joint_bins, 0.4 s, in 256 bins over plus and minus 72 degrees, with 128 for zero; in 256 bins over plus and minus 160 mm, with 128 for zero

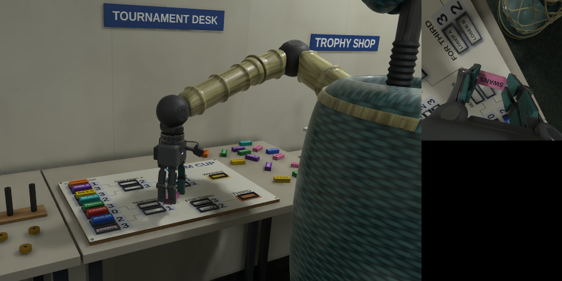R joints 108 19 74 115 102 74 61, 570 107 71, -1 -1 -100, -52 86 0, 55. Torso joints 547. Base. Camera -266 729 545, 71 -64 -29, -66 -75 5

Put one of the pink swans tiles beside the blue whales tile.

127 106 129 107 132 127 173 101 129 128 128 128
